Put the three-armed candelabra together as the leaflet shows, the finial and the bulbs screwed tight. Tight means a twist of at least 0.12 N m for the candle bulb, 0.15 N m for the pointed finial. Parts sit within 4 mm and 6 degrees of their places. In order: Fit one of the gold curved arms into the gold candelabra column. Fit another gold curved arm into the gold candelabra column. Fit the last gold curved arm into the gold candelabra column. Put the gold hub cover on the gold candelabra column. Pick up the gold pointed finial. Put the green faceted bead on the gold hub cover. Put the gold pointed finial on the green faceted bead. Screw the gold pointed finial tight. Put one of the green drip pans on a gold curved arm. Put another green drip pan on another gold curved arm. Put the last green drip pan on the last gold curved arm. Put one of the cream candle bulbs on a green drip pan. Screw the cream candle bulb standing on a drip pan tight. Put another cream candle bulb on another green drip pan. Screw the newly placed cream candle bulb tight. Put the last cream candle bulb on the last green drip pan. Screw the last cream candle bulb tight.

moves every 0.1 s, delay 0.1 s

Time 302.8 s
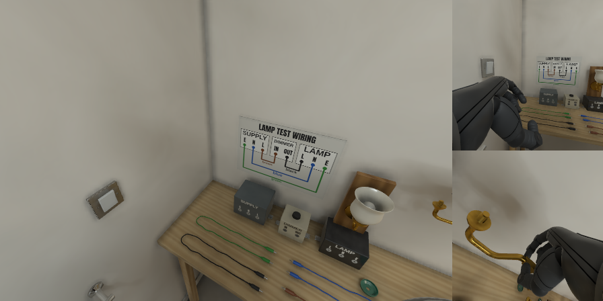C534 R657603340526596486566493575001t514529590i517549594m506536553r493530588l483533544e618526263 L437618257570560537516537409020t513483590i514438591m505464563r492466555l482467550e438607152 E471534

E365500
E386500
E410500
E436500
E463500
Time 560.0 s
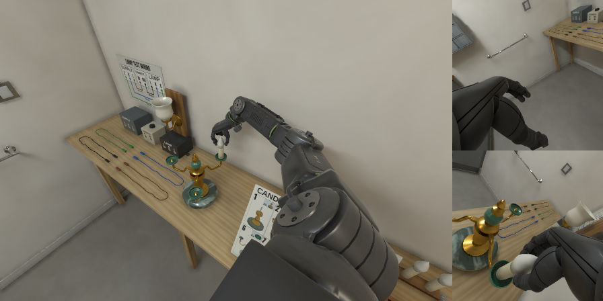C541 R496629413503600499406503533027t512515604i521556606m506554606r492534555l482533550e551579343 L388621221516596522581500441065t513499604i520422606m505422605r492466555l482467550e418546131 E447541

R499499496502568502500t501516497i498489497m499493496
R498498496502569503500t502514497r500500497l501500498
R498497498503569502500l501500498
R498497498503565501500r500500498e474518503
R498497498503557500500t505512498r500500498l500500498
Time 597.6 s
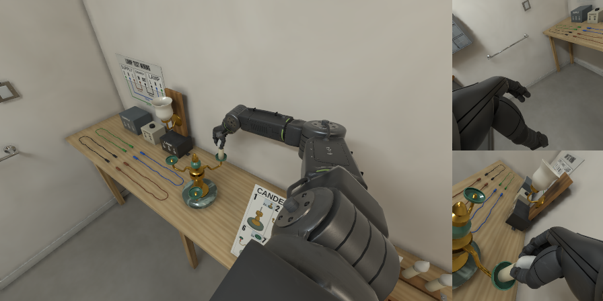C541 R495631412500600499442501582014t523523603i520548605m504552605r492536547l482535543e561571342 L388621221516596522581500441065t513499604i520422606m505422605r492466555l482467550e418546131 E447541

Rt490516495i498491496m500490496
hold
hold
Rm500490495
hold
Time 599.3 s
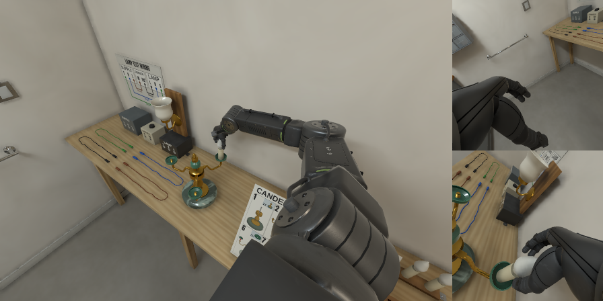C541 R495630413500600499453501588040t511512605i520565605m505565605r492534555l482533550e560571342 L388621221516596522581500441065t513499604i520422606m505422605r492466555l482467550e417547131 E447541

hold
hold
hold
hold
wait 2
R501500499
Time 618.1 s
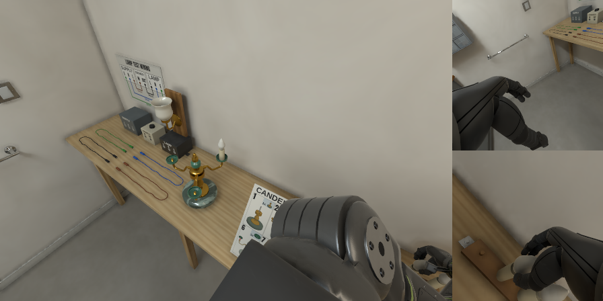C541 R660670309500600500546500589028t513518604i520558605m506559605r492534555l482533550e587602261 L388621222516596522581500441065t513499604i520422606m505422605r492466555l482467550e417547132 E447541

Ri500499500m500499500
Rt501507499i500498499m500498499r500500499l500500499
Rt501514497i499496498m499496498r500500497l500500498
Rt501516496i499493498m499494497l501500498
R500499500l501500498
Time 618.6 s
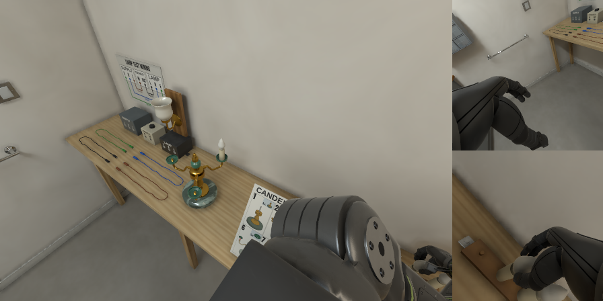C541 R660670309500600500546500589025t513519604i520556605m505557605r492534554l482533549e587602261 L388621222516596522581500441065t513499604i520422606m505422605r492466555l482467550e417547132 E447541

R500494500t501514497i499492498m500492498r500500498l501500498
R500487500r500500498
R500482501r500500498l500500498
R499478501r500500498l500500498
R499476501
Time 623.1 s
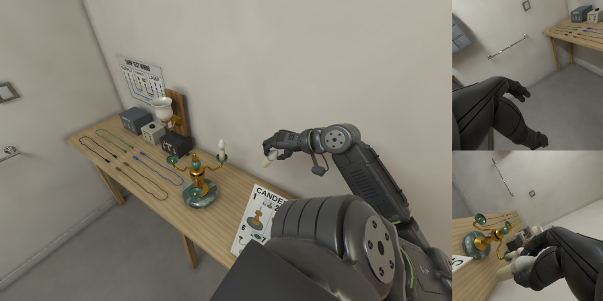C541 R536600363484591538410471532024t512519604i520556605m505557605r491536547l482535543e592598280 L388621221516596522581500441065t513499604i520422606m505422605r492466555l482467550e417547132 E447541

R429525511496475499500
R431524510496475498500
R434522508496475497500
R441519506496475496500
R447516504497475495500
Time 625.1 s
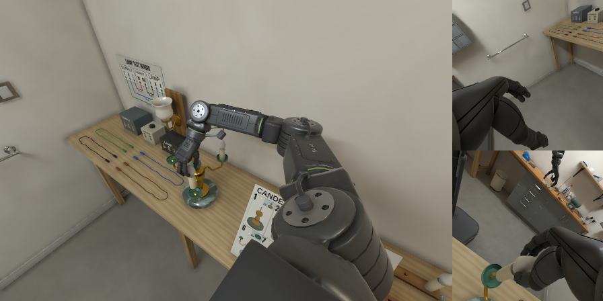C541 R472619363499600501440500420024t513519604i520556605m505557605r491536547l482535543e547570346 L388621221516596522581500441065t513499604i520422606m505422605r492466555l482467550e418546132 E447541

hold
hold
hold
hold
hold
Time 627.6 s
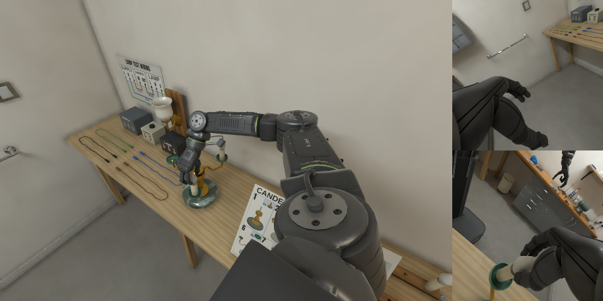C541 R473628361500600501446501416024t513519604i520555605m505556605r491536547l482535543e546567348 L388621221516596522581500441065t513499604i520422606m505422605r492466555l482467550e417546132 E447541

R500501499500512500500
R500502499501525500500
R500502499501541500500
R501502499500552500500
R501502500500560501500
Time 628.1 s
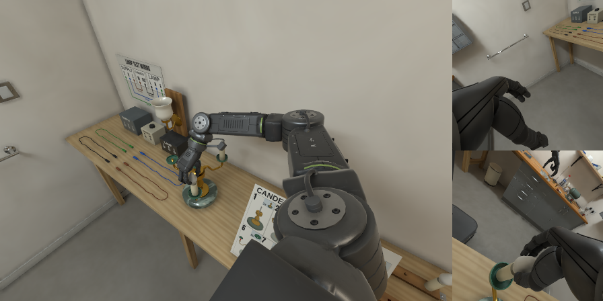C541 R472628361501600502429502430024t512519604i520555605m505556605r491536547l482535543e550566347 L388621221516596522581500441065t513499604i520422606m505422605r492466555l482467550e417547132 E447541

R501502500500563501500
R501502499500563502500
R501502499500562502500
R501502498500562502500
R500501499501563502500
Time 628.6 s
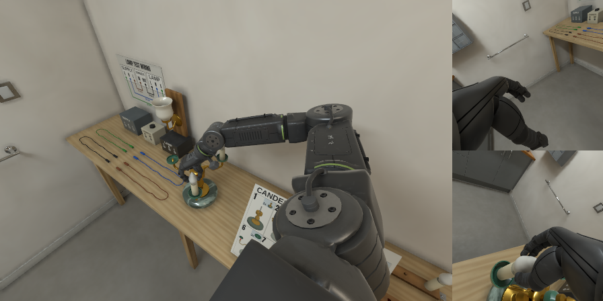C541 R473628362504600501400504498024t512519604i520555605m505557605r491536547l482535543e563561344 L388621222516596522581500441065t513499604i520422606m505422605r492466555l482467550e417547132 E447541

R500501499501564502500
R500501500502564503500e480514506
R500501500502560502500t505514497m500491497
R501501499502553502500
R501501499502537501500
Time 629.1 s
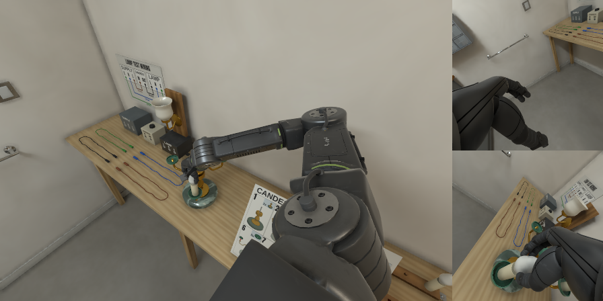C541 R472628361503600499434503575024t510520604i520556605m505558605r491536547l482535543e559564344 L388621221516596522581500441065t513499604i520422606m505422605r492466555l482467550e417547132 E447541

hold
hold
R501501498
hold
hold
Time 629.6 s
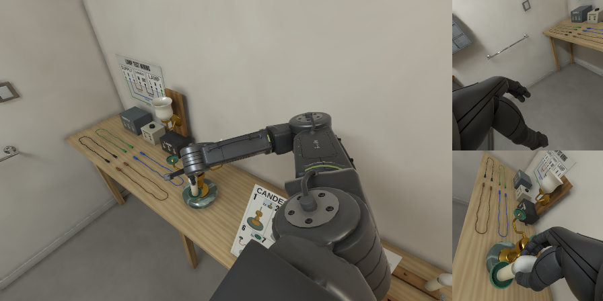C541 R472628362501600500469500595024t511520604i520556605m506558605r491536547l482535543e554567345 L388621221516596522581500441065t513499604i520422606m505422605r492466555l482467550e417547132 E447541

R501501498499494500500t503508499i499496499m500495499
R501501498499486500500t500501500i500499500m500499500
R501501497499470499500t500499500i500501500m500501500
R501502497500455499500t500498500i500501500m500502500
R501502497500443500500t500498500i500502500m500502500
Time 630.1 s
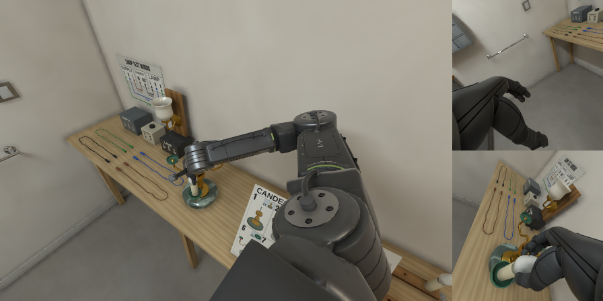C541 R472628362501600499456501590026t512519604i520557605m506559605r491536547l482535543e556566345 L388621221516596522581500441065t513499604i520422606m505422605r492466555l482467550e417547132 E447541

R502500498499438500500t500497500i500502500m500502500
R502498499499437501500t500497500i500506500m500504500r500500501l500499502
R501497501500438502500t501497500r500500503l500499503
R500497502500439503500i500504500r500499503l501498503
R499497502500438503500r500498506l501499504
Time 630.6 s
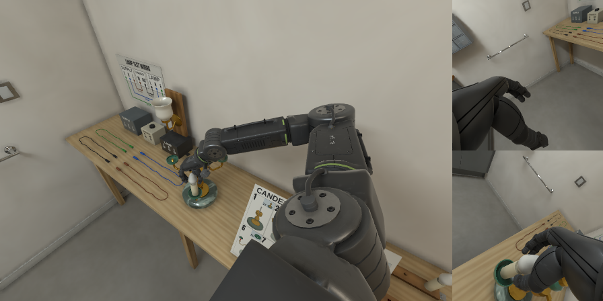C541 R473629361505600500402504521036t512515604i520563605m506564605r491536549l481534545e563561343 L388621221516596522581500441065t513499604i520422606m505422605r492466555l482467550e417547132 E447541

R499497501499437503500i500501500
R499497500499436502500r500500503l500500503e469513510
R499497499498441502500r500500502
R499497499498448502500
R500497498499464501500
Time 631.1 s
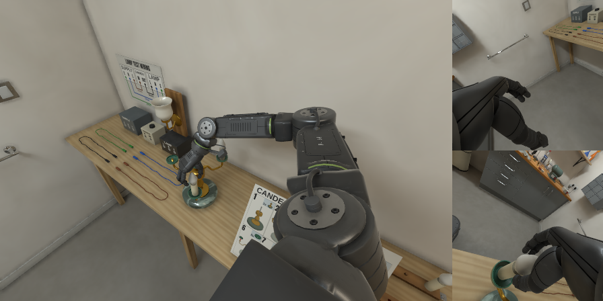C541 R473629361502600502419503441037t512514604i520564605m506565605r491534554l482533549e555564346 L388621221516596522581500441065t513499604i520422606m505422605r492466555l482467550e417546132 E447541

hold
R501499498500492500500
R501499499
hold
hold
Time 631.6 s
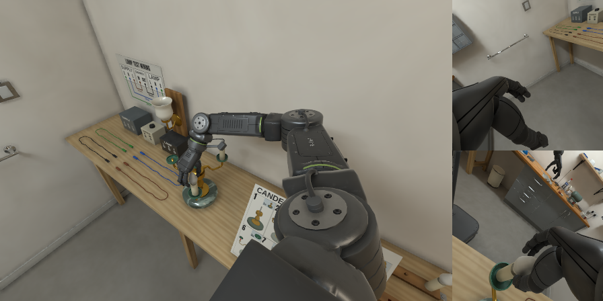C541 R473628361500600502436501423037t512514604i520564605m506565605r491534555l482533549e549566347 L388620221516596522581500441065t513499604i520422606m505422605r492466555l482467550e417546132 E447541

R501500501t500504500i500495500m500495500
R501500502
Rt500504500i500495500m500495500
R501499500500501500500t500504500i500495500m500495500
Ri500495500m500495500
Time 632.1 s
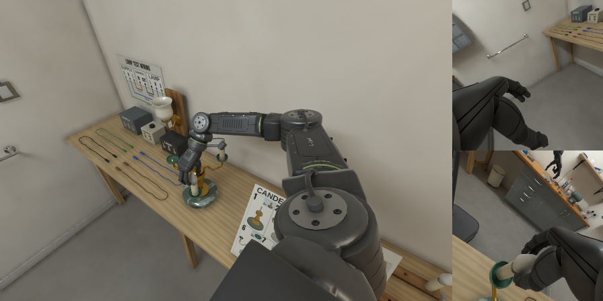C541 R473628362501600502436502423029t513518604i520559605m506559605r491534555l482533549e548567347 L388621221516596522581500441065t513499604i520422606m505422605r492466555l482467550e417546132 E447541

R500499499500503500500t500498500i500495500m500495500
R501499499500513500500t500503499i500498499m500499499
R501500500500527500500t501510498i499497498m499497498r500500499l501500499
R502500500501545500500t501517497i499495499m499495498r500500498l501500498
R502500500501558500500i499494499m499494498
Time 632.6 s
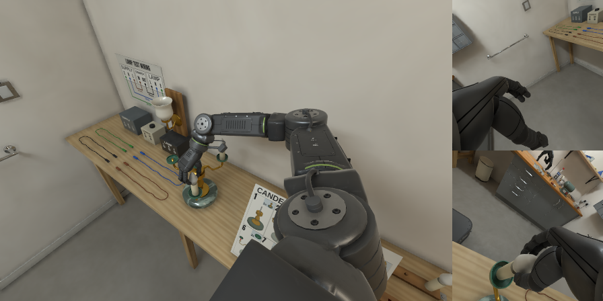C541 R473628362501600502427502432026t512518604i520557605m506557605r491534555l482533549e551566347 L388621221516596522581500441065t513499604i520422606m505422605r492466555l482467550e418546132 E447541

R502499499501563501500i499492499m500493498r500500498l501500498
R501499498500563502500t502513497i499490497m500492497r500500498l501500498
R500499497500561503500i498490497r500500498
R500499497500560503500r500500498l500500498
R500498497501561502500
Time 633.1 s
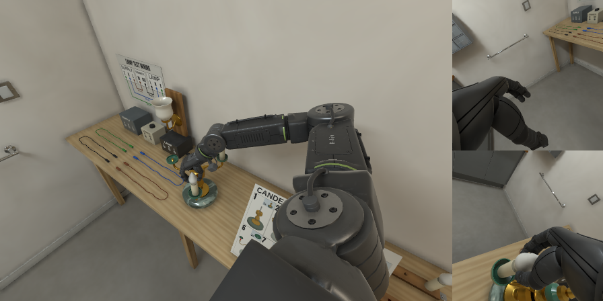C541 R473629362504600501401504516023t512521604i520557605m505557605r492534551l483533546e563560343 L388621221516596522581500441065t513499604i520422606m505422605r492466555l482467550e418546132 E447541

R500498498501565502500r500500498l500500498
R500497499502568502500e479513507
R500497498503565502500
R500497498503554501500t504513497i499491498r500501498l500501499
R500497498503535501500
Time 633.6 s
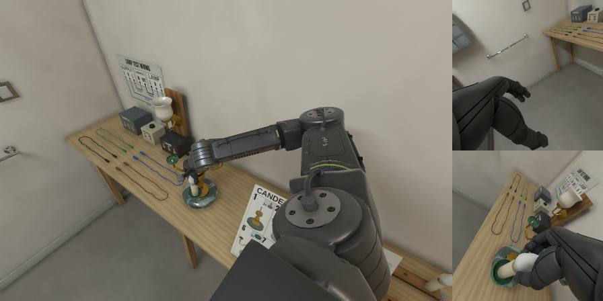C541 R473629361502600498449503586023t511521604i520557605m505557605r492534549l482533544e559564344 L388621221516596522581500441065t513499604i520422606m505422605r492466555l482467550e417546131 E447541

R500497498502518500500
hold
hold
hold
R500498499500495500500t504511498m500492498r500501499l500501500
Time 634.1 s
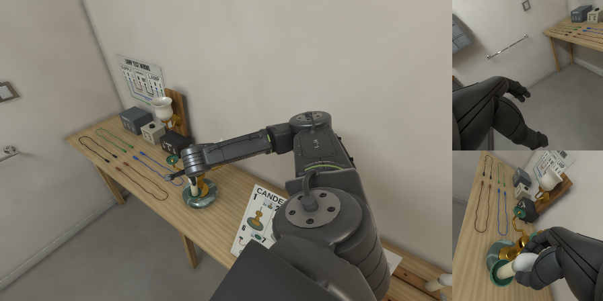C541 R473629361501600499470501595023t512521604i520557606m505557605r492535548l482534543e554567345 L388621221516596522581500441065t513499604i520422606m505422605r492466555l482467550e417546131 E447541

R500498499500486500500t502505499i499496499m500496499
R500498499500470500500t499500500i500501500m500501500r500499500l500499500
R500498498500454500500t499499500r500499501l500499500
R501498498500444500500t499499500i500502500m500502500
R502499499500439500500t500498500i500502500m500502500
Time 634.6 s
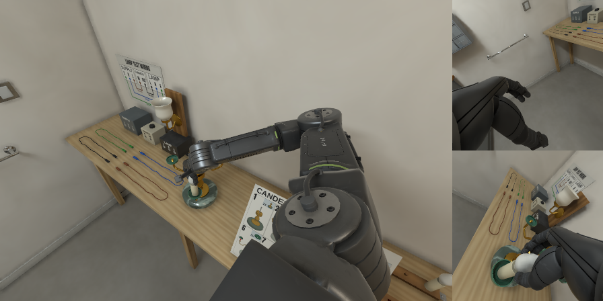C541 R473629361502600499439502579027t512519604i520559606m505559606r492534548l482534543e558564344 L388621221516596522581500441065t513499604i520422606m505422605r492466555l482467550e417546132 E447541

R502499500500438501500t500496500i500504500m500503500
R501498502500439501500t501495500i500505500m501505499r500500502l500500502
R500497503500440502500r500499505l501499503
R499497503500440502500l500501504
R499498501499439502500m500501500l501500504
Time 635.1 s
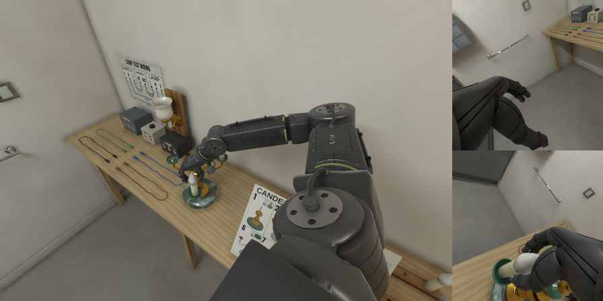C541 R473629362504600501400504507037t512515604i520565606m505565605r492534551l482533546e563560343 L388621221516596522581500441065t513499604i520422606m505422605r492466555l482467550e417547132 E447541

R498498500499437502500m500499500r500500502l500500503e469513510
R498498498498441502500r500500502l500499502
R498497498498447502500
R500498498499462501500l500500501
Rr500500501
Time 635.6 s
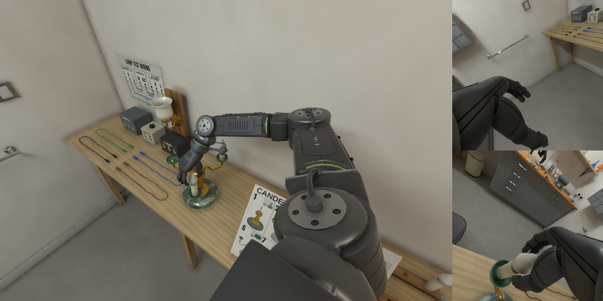C541 R473629362501600502422502438038t512514604i520565606m505565605r492533555l482533549e552565346 L388621221516596522581500441065t513499604i520422606m505422605r492466555l482467550e417547132 E447541

hold
hold
R501499499
hold
Rt500504500i500495499m500496500
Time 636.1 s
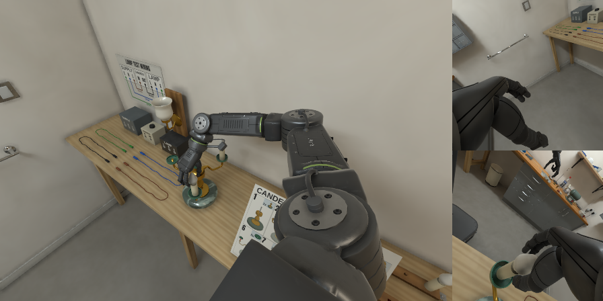C541 R473629362500600502435502424038t512514604i520565606m505564605r492533555l482533550e549566347 L388621221516596522581500441065t513499604i520422606m505422605r492466555l482467550e417546132 E447541

Rt500505500i500494499
Ri500494500m500495500
Rt500504500i500496500m500496500
R501499499500501500500t500499500i500496500m500496500
Ri499500500m500496500
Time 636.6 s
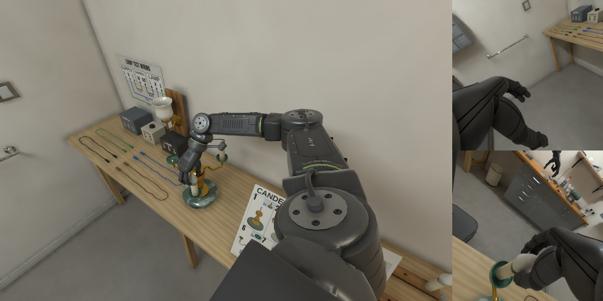C541 R473629362501600502434502425028t512518604i520559605m505559605r492533555l482533550e549566347 L388621221516596522581500441065t513499604i520422606m505422605r492466555l482467550e417546132 E447541

R501500499500506500500t500501500i499500500m500501500
R501500499500517500500t501507499i499497499m500498499
R502500500500532500500t501513498i499494499m500496499r500500498l501500498
R502500499500549500500t502516496i499492498m500493497
R502499499501560500500m500494498r500500497
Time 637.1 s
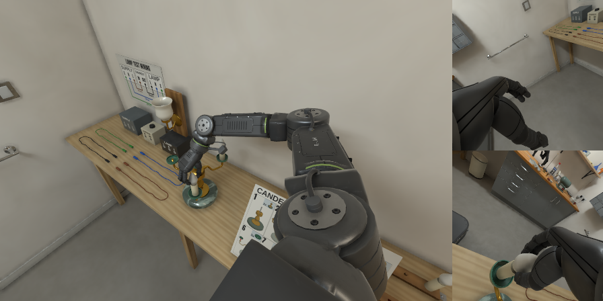C541 R473629362502600502419502441025t512520604i520558605m505557605r492533554l482533549e552565346 L388621221516596522581500441065t513499604i520422606m505422605r492466555l482467550e418546132 E447541

R502499499501564501500i499491498m499493498l500500498
R501499498500563502500t502513497r500500498
R501499497500561503500r500500498l500500498
R500498497500560503500r500500498l500500498
R500498498501562502500
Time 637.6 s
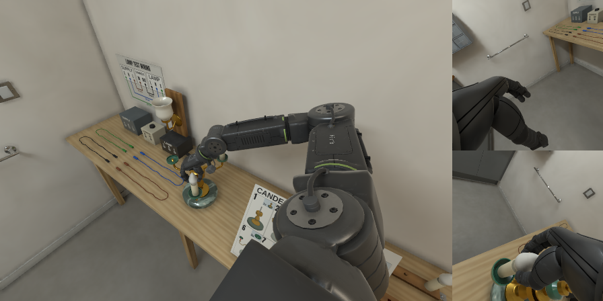C541 R473629362504600500401504515023t512521604i520558605m505557605r492533552l482533547e563560343 L388621221516596522581500441065t513499604i520422606m505422605r492466555l482467550e418547132 E447541

R499498498502566502500r500500498l500501498e486511505
R499497499503567502500
R499497499503563502500
R499497499503549501500t504512497m501492497r500501499l500501499
R500497499502530501500
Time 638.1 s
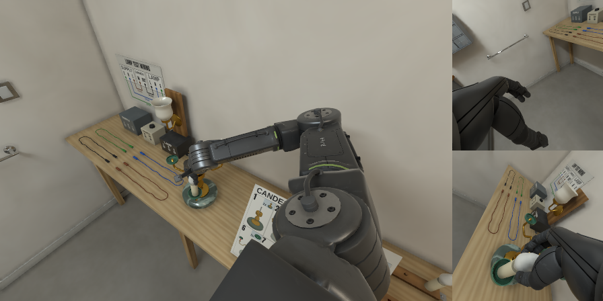C541 R473629362502600498455502589023t511521604i520558605m504557605r492533549l482534544e558564344 L388621221516596522581500441065t513499604i520422606m505422605r492466555l482467550e417546132 E447541

hold
Rm500493497r499501499
hold
hold
R500498499500494499500t502510498i499493498m500495498
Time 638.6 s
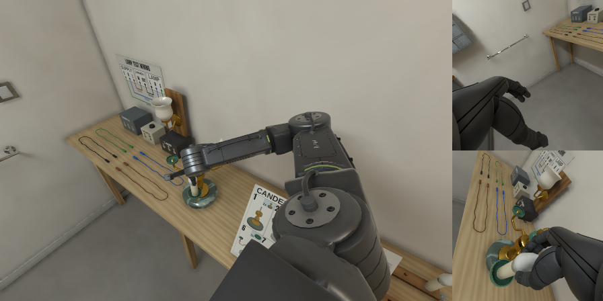C541 R473629362501600499472501596023t512521604i520557605m505557605r491535548l482535543e554567345 L388621221516596522581500441065t513499604i520422606m505422605r492466555l482467550e417546131 E447541

R500498499500486499500t501503499i500498499m500498499
R500498499500470500500t500499500i500501500m500501500
R500498498500455500500t500499500i500502500m500502500
R500498498500444500500t500499500i500502500m500502500
R501499499500439500500t500498500i500502500m500502500
